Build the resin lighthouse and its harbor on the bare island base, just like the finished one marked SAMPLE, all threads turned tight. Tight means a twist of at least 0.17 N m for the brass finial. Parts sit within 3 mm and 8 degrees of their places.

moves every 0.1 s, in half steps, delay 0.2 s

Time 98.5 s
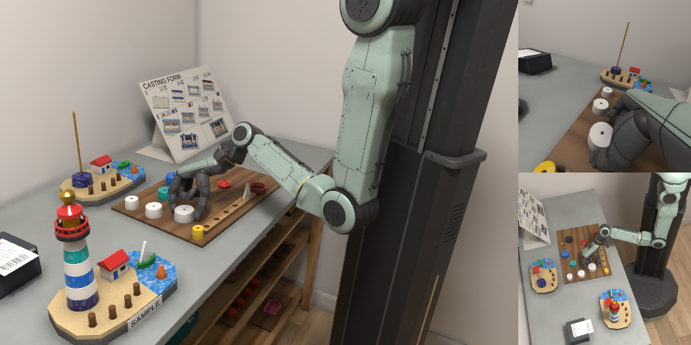C526 R461654504482592464411500546036t519517649i519591650m508552590r486548580e557615451

Rt500504500i500499500
Rt501506499i501494499m500500499r500500499
Rt501513498i502486498m500500496r500500496
Rt502519497i503480496
R500498500m500500496r500500496
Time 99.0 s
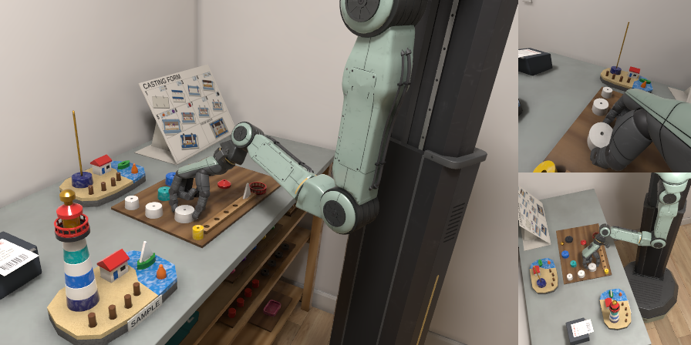C526 R461654504482592464411500546031t519521649i520588650m508552589r486548579e557615451

R500492500t501521496i502480495m500500496r500500497
R498474501m500500496r500500497
R495456503m500500496r500501497
R476442509m500500496r500501497
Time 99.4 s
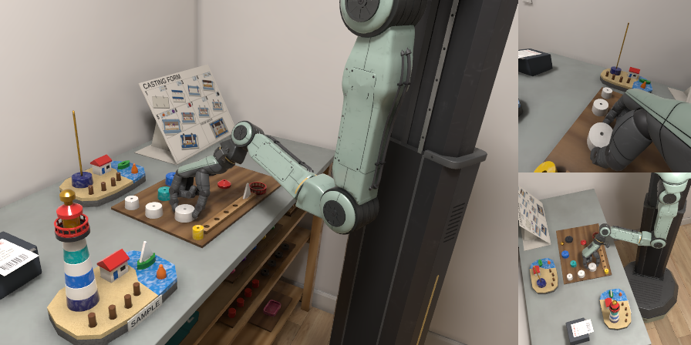C526 R461653504482592464411500546029t520521649i519586650m508552583r486548574e557615451

R455432517
R440426524500502500500m500500497r500501497
R431426528
R430428529498502501500m500501498r500501498
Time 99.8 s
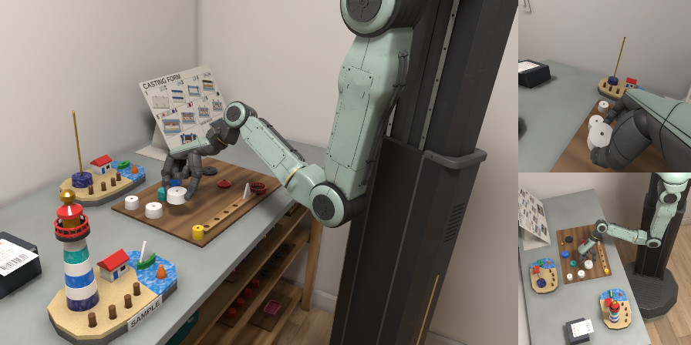C526 R454639507481592465411500546029t519521649i519586650m508552579r486549571e552615456

R430430529
R428430530501504502500m500501499r500502499
R427430528
R427430528
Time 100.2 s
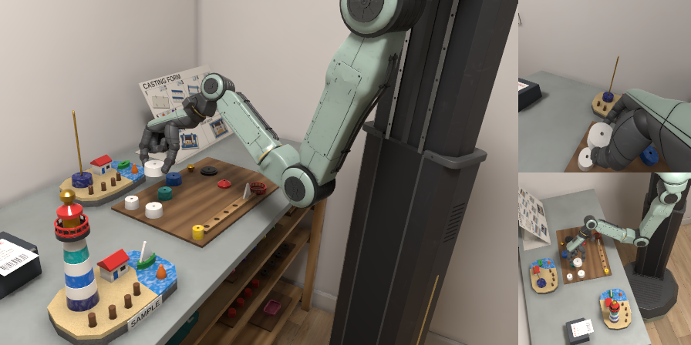C526 R438623513481591464412500548030t519521649i519586650m508553577r486551568e537611470

R427432528500502500500
R426432531500504500500
R425432529501504502500
R425434529
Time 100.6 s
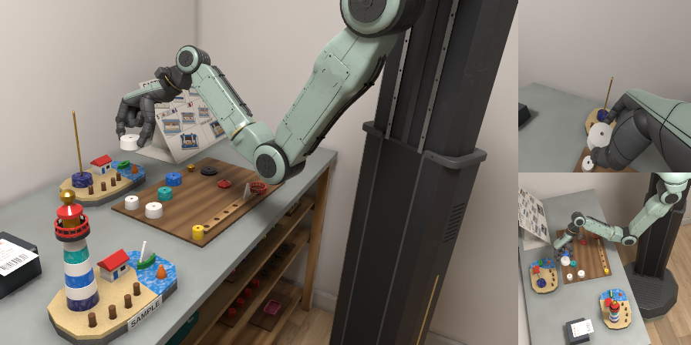C526 R422608520480591464413500549030t519521649i519586650m508554576r486552568e520604481

R423438530501504502500
R419442530
R417448531
R420462532501504502500
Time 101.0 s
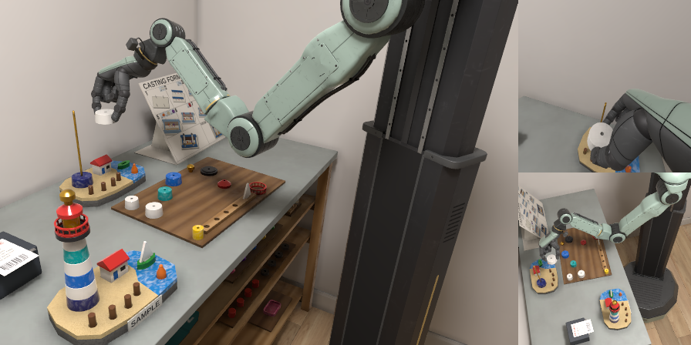C526 R402592527479591465414500551030t519521649i519586650m508554576r486552568e500588493

R424476527
R439494520
R454508515503502501500
R476518509
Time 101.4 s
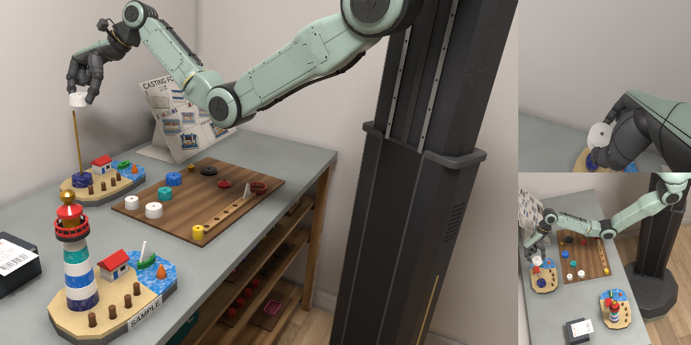C526 R385586533479591465415501552030t519521649i519586650m508554576r486552568e489574498

R493522503
R500516500
R500506500
hold
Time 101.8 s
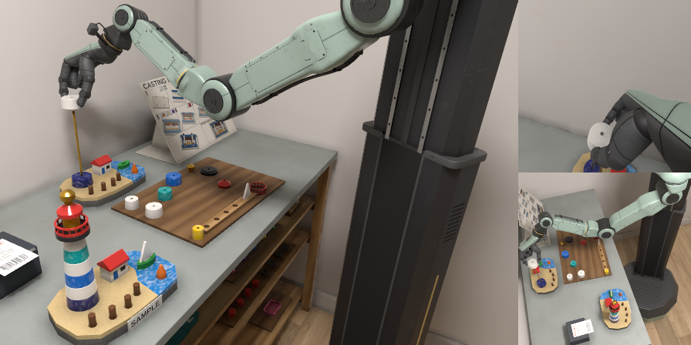C526 R382590534479591465415500553030t519521649i519586650m508554576r486552568e488572498

hold
R500506500
R500514500501500502500
R500516500
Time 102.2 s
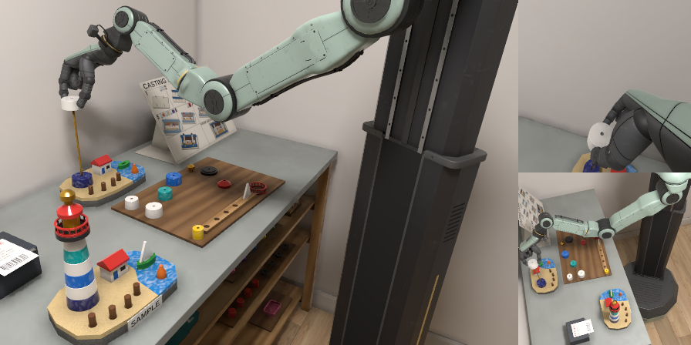C526 R381590535478591466415500553030t519521649i519586650m508554576r486552568e488573498

R500516500
R500518500
R502528499
R502546499
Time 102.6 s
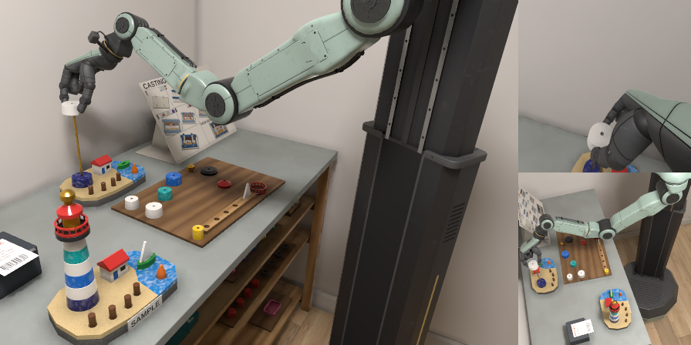C526 R381594535478591466415499553030t519521649i519586650m508554576r486552568e489574497

R500562500
R500568500
R500568500
R502570499
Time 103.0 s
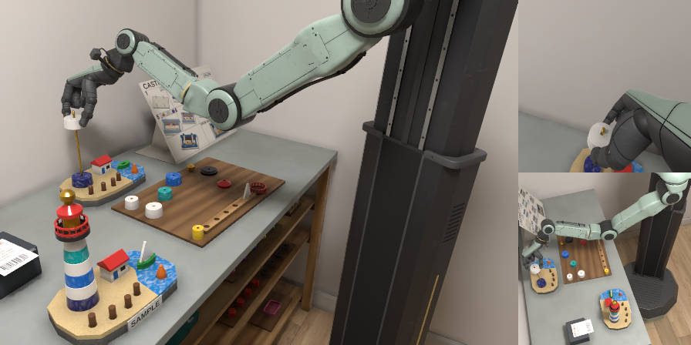C526 R381605535478591466415499553030t519521649i519586650m508554576r486552568e491577496

R502568499
R500568500
R500570500
R500568500
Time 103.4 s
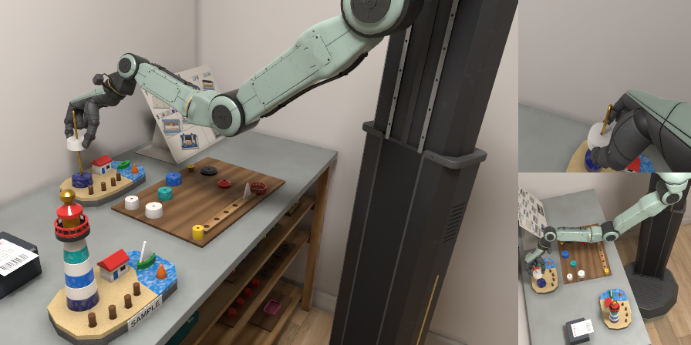C526 R381621535478591466415499553030t519521649i519586650m508554576r486552568e493580494

R502564499
R502552499
R500540500
R500526500
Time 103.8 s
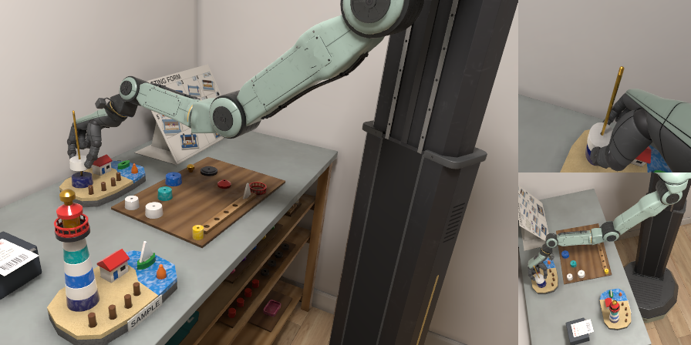C526 R381637535478591466415499553030t519521649i519586650m508554576r486552568e493581494

R500516500
R500508500
hold
R502500499
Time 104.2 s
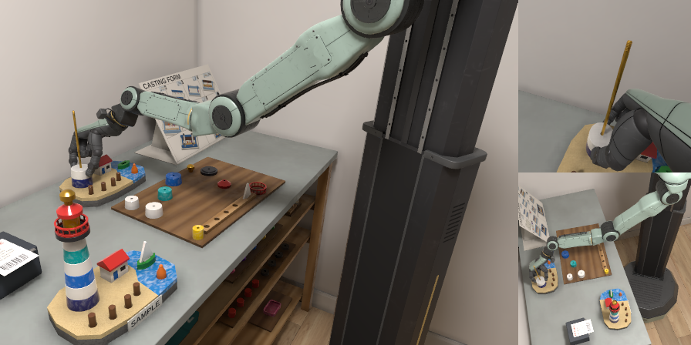C526 R381642535478591466415499553030t519521649i519586650m508554576r486552568e493581494

hold
Rt500515498i502485497
Rt500505499i501495499
R500502500t500499500i500501500
hold
Rt500499500
Ri500501500
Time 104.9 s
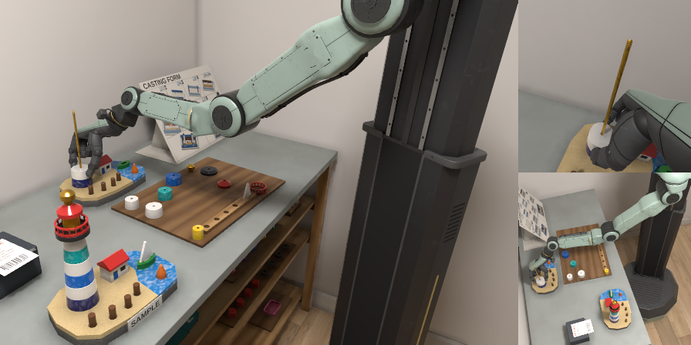C526 R381642535477591466415499553032t519520649i519588650m508554576r486552568e493581494

Rt500497500i500503500
Rt500494500i500509500m500499504r500498503
R501498502t500491500i500511500m500499508r500497507
R506484508t500491500i500511500m500498509r500497508
R514468520i500507500m500500507r500499507
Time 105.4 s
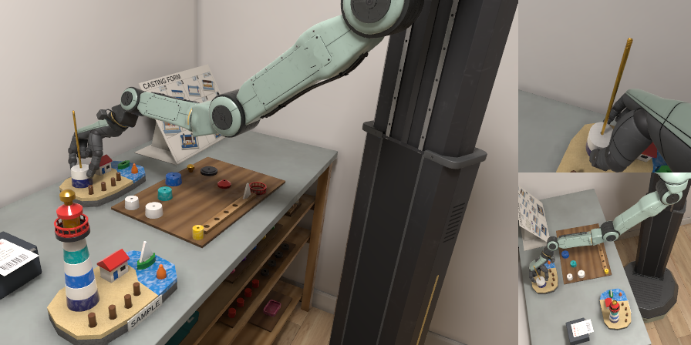C526 R381642535478591466415499553037t519517649i519592650m508553577r486552568e493581494

R531462536t500498500m500500505r500500505
R547462548500502500500r500500503
R562468541500504500500m500500502
R574478525500506500500
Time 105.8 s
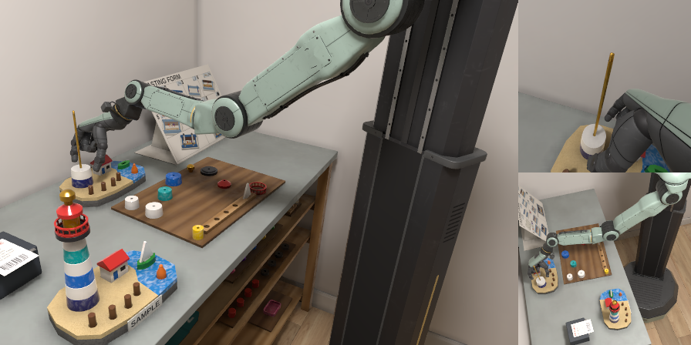C526 R385637539477591466415499553051t520508649i519603650m508552587r486549578e495582496

R586488517498508501500r500500501
R595498519497508499500
R600508523499506498500
R601516525499506498500
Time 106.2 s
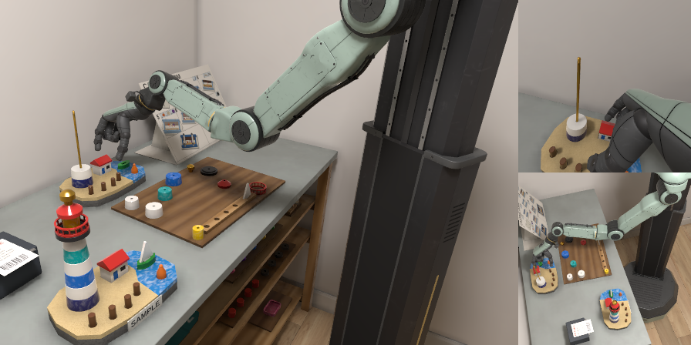C526 R401631546475591468418498557051t519508649i519603650m508552589r486549579e507591495

R600522523497508499500
R598524524497508499500
R595524523499506498500
R590524521499506498500
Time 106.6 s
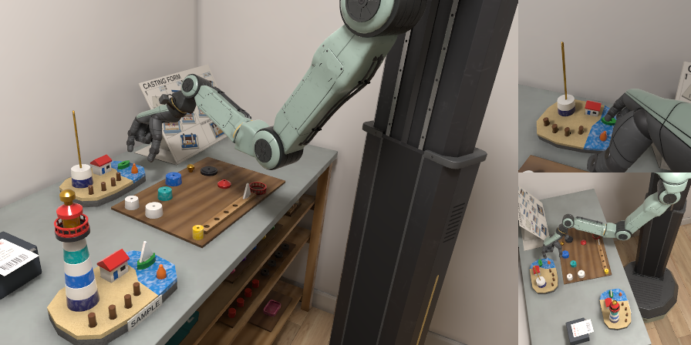C526 R423634552473591469422498562051t519508649i519603650m508552589r486549580e521600491

R576526519499506498500
R558526515499504498500
R536526510499502498500
R516524506
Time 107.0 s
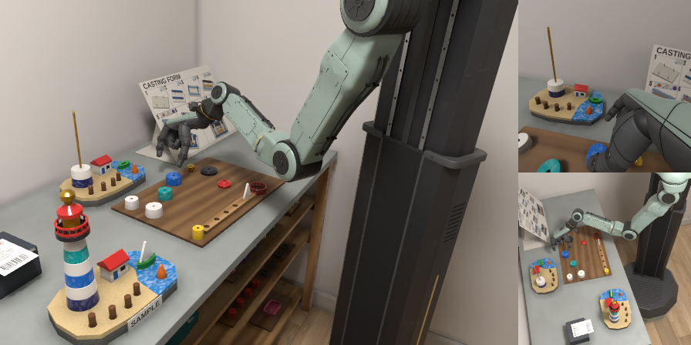C526 R443639557472591470425499566051t519508649i519603650m508552589r486549580e532605487

R505514502
R502506499
hold
hold
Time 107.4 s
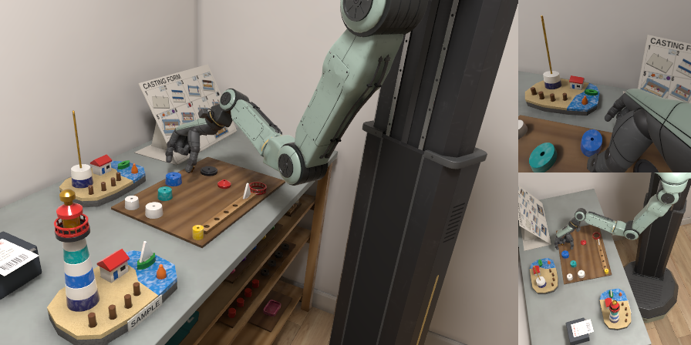C526 R448644558472591470426500567051t519508649i519603650m508552589r486549580e535606486

R491510491t500501500
R483524484t500505500i500496500
R483534484
R490536487t500505500i500495500
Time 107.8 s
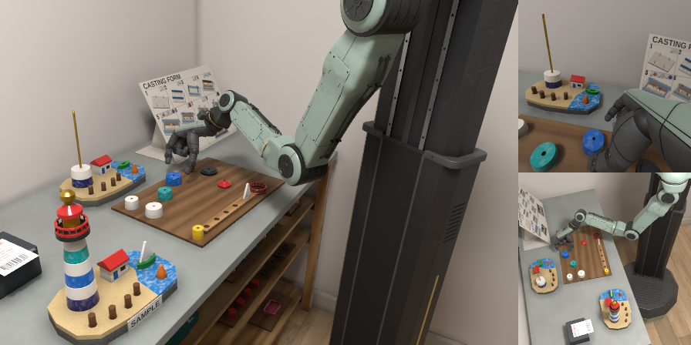C526 R447646557473591470426500567050t519509649i519603650m508552589r486549580e534606486

R496530495t500504500i500495500
R499522498t500504500i500495500
R500512500t500504500i500495500
Rt500504500i500495500
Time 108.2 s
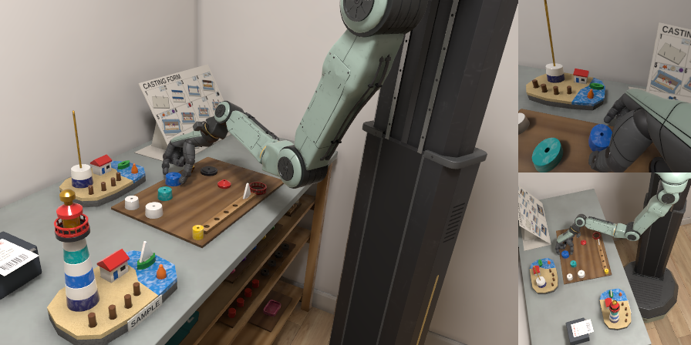C526 R445653555473591470426500567041t519515649i519597650m508552589r486549580e534607484

Rt500504500i500495500
Rt500504500i500495500
Rt500504500i500494500
Rt500504500i500494500
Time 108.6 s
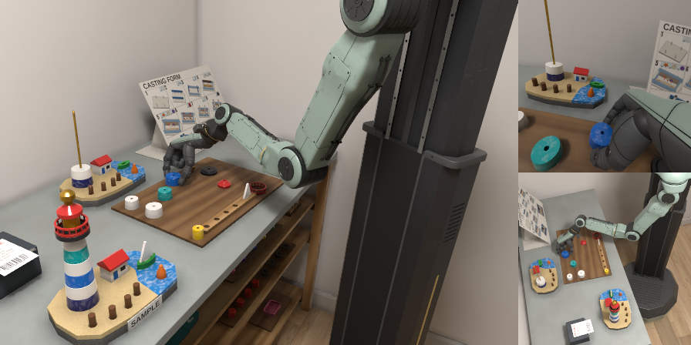C526 R445654555473591470426500567032t519520649i519590650m508552589r486549580e534607484

Rt500504500i500494500
Rt501503499i501496499
Rt501510499i501490498m500500498r500500497
Rt501517497i502483496m500500496r500500496
R500496500t501520497i502482496
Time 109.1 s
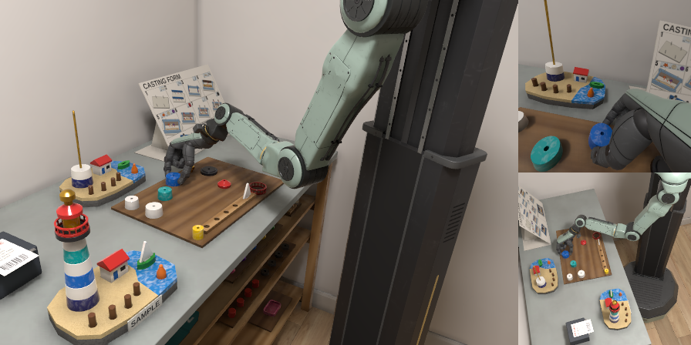C526 R445654555473591470426500567028t519522649i519586650m508552589r486549580e534607484

R500490500t501520496i503480495m500500496r500500497
R500474500m500500496r500500497
R500456500m500500496r500500497
R495438498m500500496r500501497
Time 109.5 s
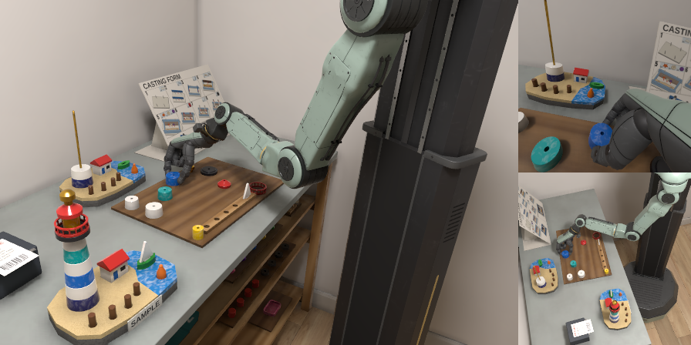C526 R445653555473591470426500567026t519524649i520585650m508552585r486549576e534607484

R484426494m500500496r500501497
R464426490500496500500
R447430486499494498500m500501497r500501497
R436430482499494498500
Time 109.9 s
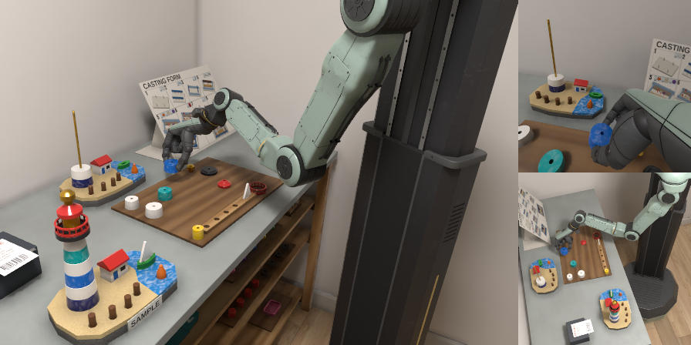C526 R443640554472591470426499567026t519524649i520585650m508552579r486550572e533606485

R431428480500494500500
R429426481498494501500m500501499r500501498
R428424479498494501500
R426426480501494502500
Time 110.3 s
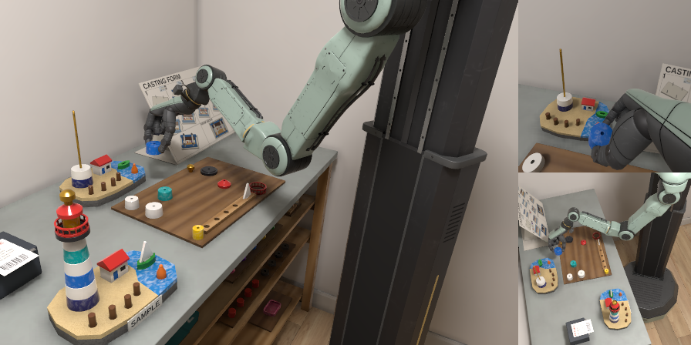C526 R430624551474592469423500564027t519524649i520585650m508553576r486551569e523601490

R426428480501494502500
R425430478500494500500
R424430476500494500500
R424432474501494502500
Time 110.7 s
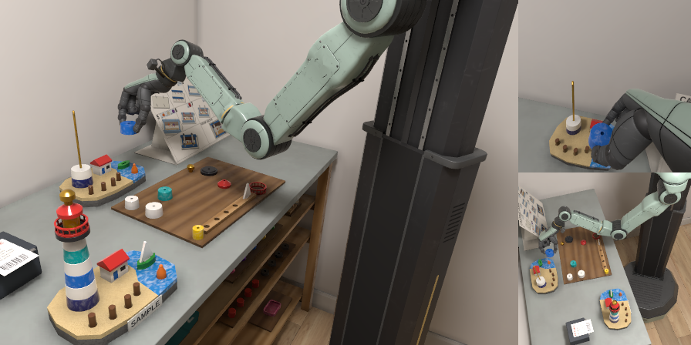C526 R413608546475591468420500560027t519524649i520585650m508554576r486551567e511593495

R424436474501494502500
R425448473500494500500
R432460473500496500500
R444476476501496502500
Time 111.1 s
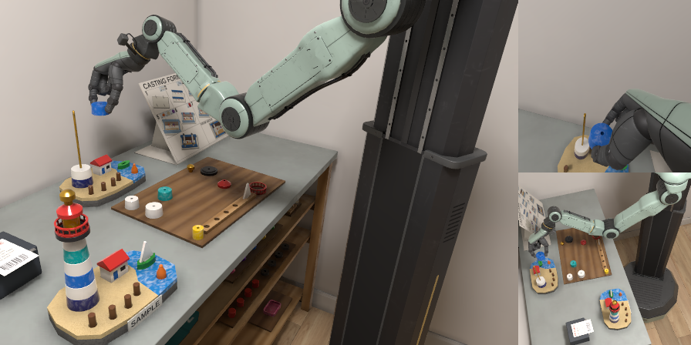C526 R396593540477591467417500556027t519524649i520585650m508554576r486551567e497581499

R457490480
R477508489
R491518495
R499514498
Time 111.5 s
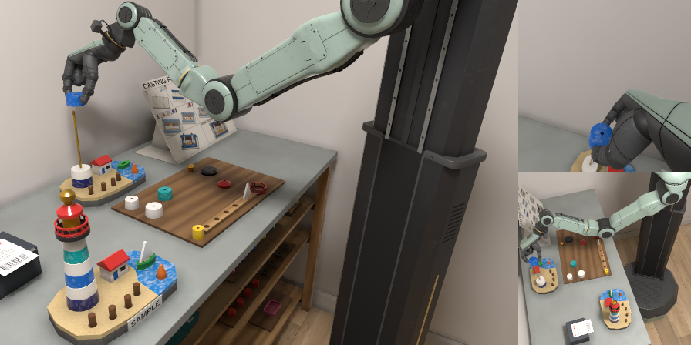C526 R383587535479592466415500553027t519524649i520585650m508554576r486551567e488572498

hold
hold
hold
R500506500498500501500
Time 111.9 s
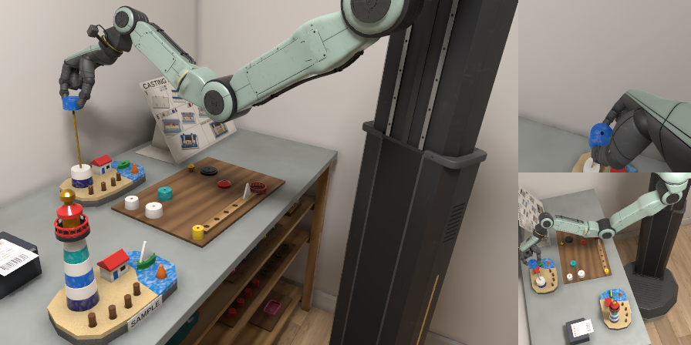C526 R382590534478591466416500553027t519524649i520585650m508554576r486551567e488573497

R498512501
R498514501
R500514500
R500514500
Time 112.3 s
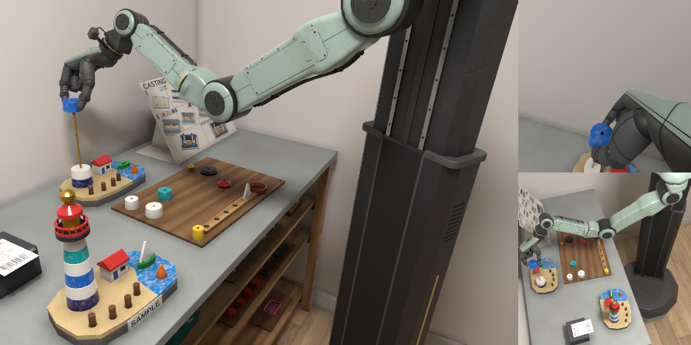C526 R381592535478591465415500553027t519524649i520585650m508554576r486551567e488574497

R500518500
R502534499
R502552499
R500560500
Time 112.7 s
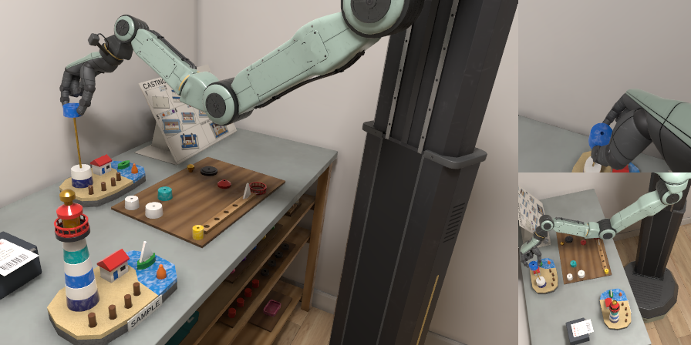C526 R381596535478591465415500553027t519524649i520585650m508554576r486551567e489575497

R500562500500500500500
R500562500
R502564499
R502564499
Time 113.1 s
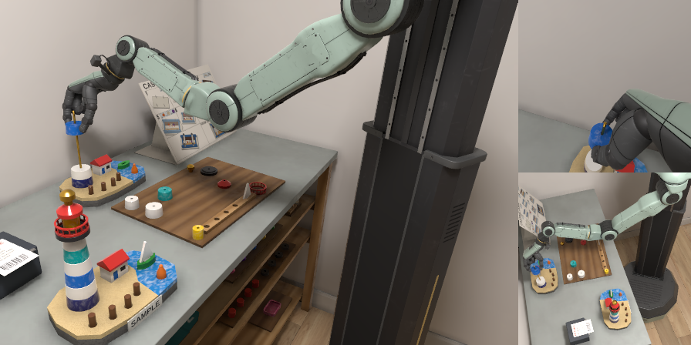C526 R381610535478591465415500553027t519524649i520585650m508554576r486551567e491578495

R500562500
R500560500
R500558500
R500546500
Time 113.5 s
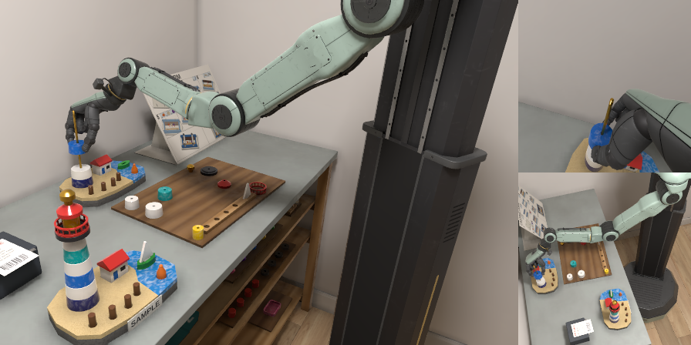C526 R381624535478591465415500553027t519524649i520585650m508554576r486551567e493580494

R500532500
R502522499
R502514499
hold
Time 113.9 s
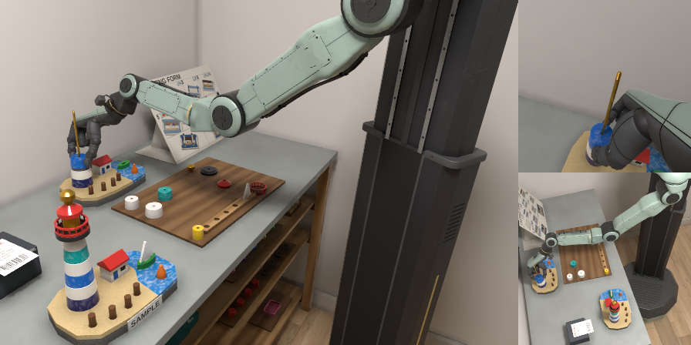C526 R381634535478591465415500553027t519524649i520585650m508554576r486551567e493581494

hold
hold
hold
R499502498t501510498i501490498
Rt501500500i500499500
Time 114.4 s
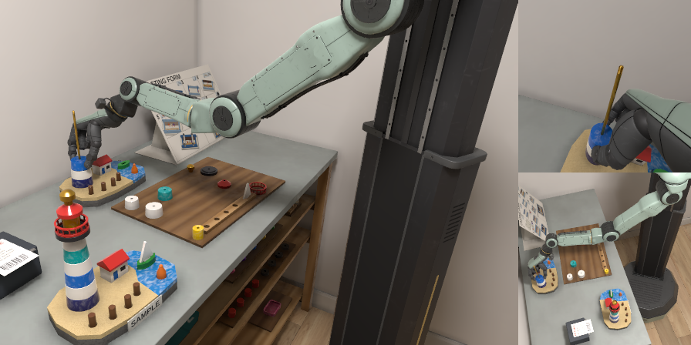C526 R381635535478591465415500553027t519524649i520585650m508554576r486551567e493581494

R500500500t500499500i500501500
hold
Rt499500500i500501500
Rt500499500i500501500
Rt500495500i500505500m500500501r500500501
R501498502t500492500i500510500m500499506r500498506
R506484508t500491500i500511500m500499507r500497508
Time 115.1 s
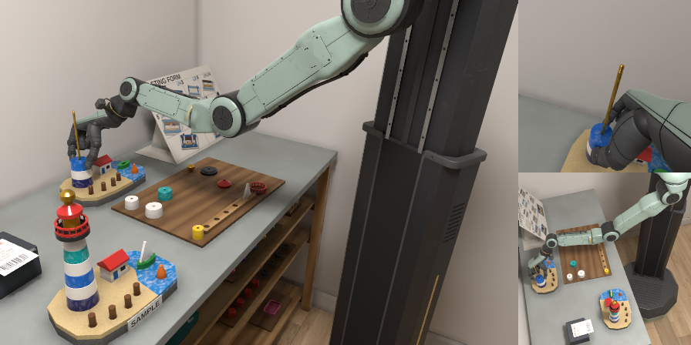C526 R381635535478591465415500553031t519521649i519587650m508554576r486551567e493581494

R513470518t500493500i500509500m500500507r500497508
R524468531i500505500m499500507r500499506
R535474536m499499506r500500504
R544486519500504500500
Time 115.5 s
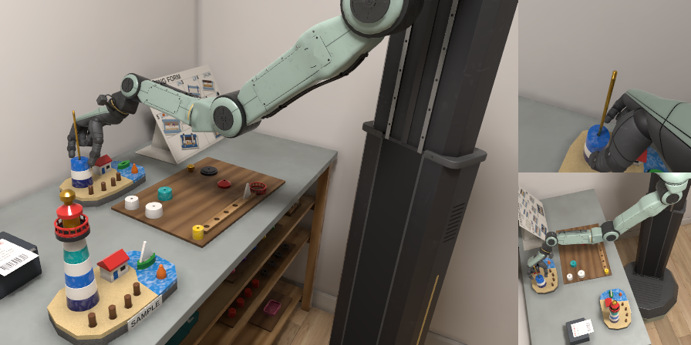C526 R383632536478591465415500553045t519512649i519599650m508553583r486548575e494581495

R552498493500510500500m500500502
R558508473499512498500r500500501
R562510464499514498500
R569514458500514500500
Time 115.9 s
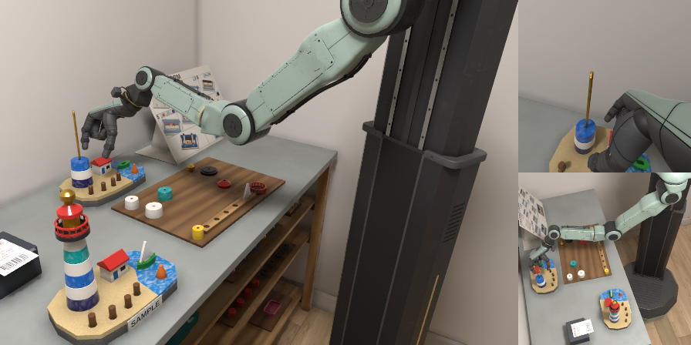C526 R392629541476591466418500557048t519510649i519601650m507552589r486548579e501587494

R579518451500516500500
R583520447499518498500
R586520444497518499500
R586520444498516501500
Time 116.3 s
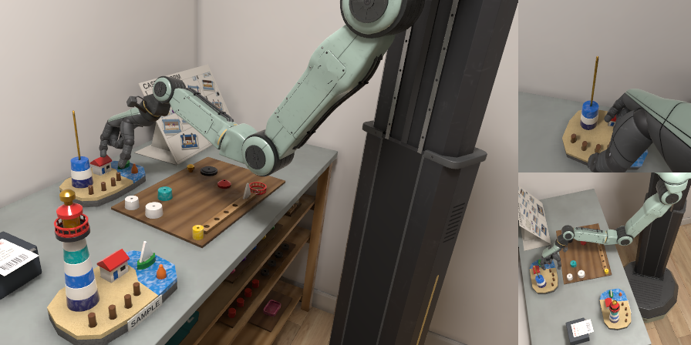C526 R408631532472591470425499566048t519510649i519601650m508553589r486548580e516601482

R584522444499516498500
R581522446499518498500
R577522448499516498500
R569522454499514498500
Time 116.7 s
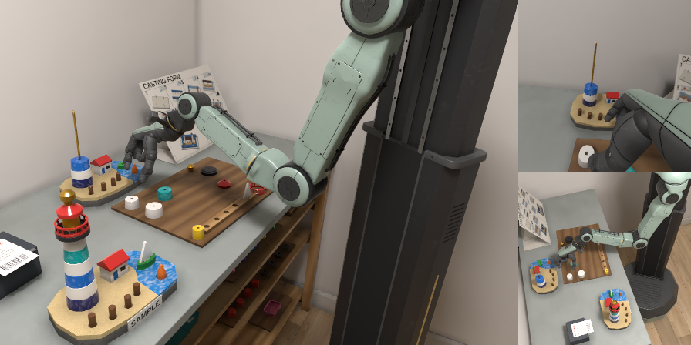C526 R429636519468591474436499577048t519510649i519601650m508553589r486548580e539613464

R555522463499512498500
R538524473500508500500
R520524486
R506520495
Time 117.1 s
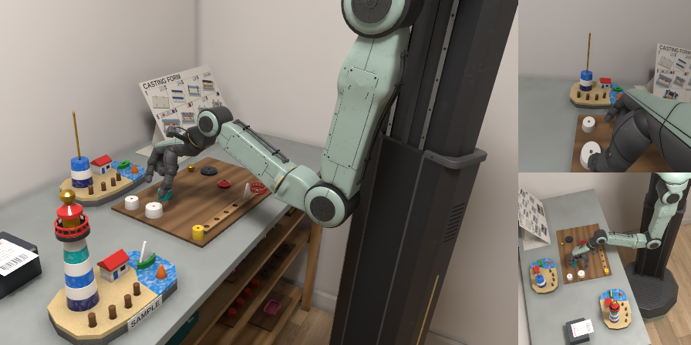C526 R443641510466591478445499584048t519510649i519601650m508553589r486548580e553615454

R502510499
hold
hold
R490512494t500501500i500499500
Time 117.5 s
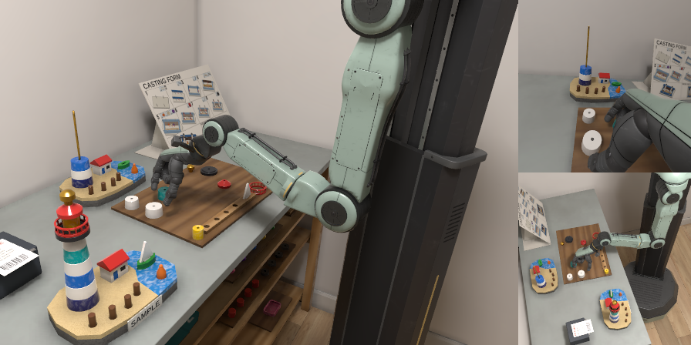C526 R444644509465591478446499584048t519510649i519601650m508553589r486548580e554615453

R481526489497500499500t500505500i500495500
R481534489
R487536491t500505500i500495500
R493530494t500504500i500495500
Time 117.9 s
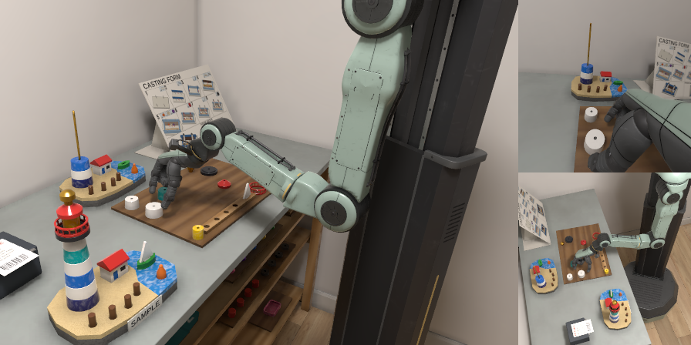C526 R442647507466591478445500584046t519512649i519600650m508553589r486548580e554615453

R499522498t500504500i500495500
R500512500t500504500i500495500
Rt500504500i500495500
Rt500504500i500494500
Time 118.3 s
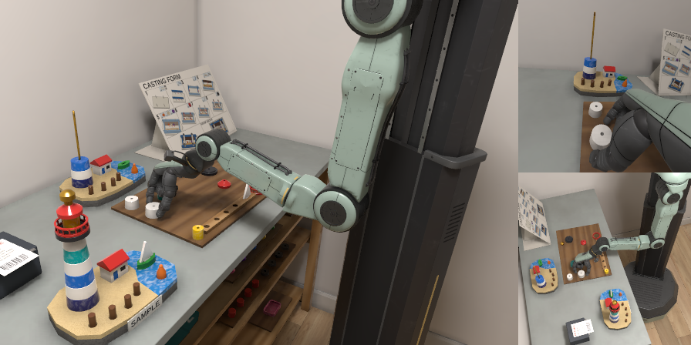C526 R441654506466591477445501584036t519518649i519592650m508553589r486548580e554615453

Rt500504500i500495500
Rt500504500i500494500
Rt500504500i500494500
Rt500505500i500494500
